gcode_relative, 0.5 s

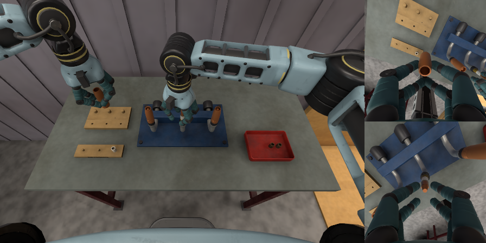R 441 10 183, 0 0 -100, -52 -85 0, 18, tips 18 -17 131, 19 17 131, -19 18 131, -19 -18 131. L 438 228 264, 0 0 -100, 39 -92 0, 16, tips 18 16 129, 19 -16 130, -19 -5 126, -19 5 126. Base. Head 0 57. Camera 125 2 633, 55 0 -84, 0 -100 0

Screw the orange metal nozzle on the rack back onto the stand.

T1 G91 G1 X5.4 Y-18.3 Z0.9 A0.1 B0.1 C61.5 S18.5
T2 G91 G1 X0.0 Y0.0 Z0.0 A0.0 B0.0 C0.0 S1.1
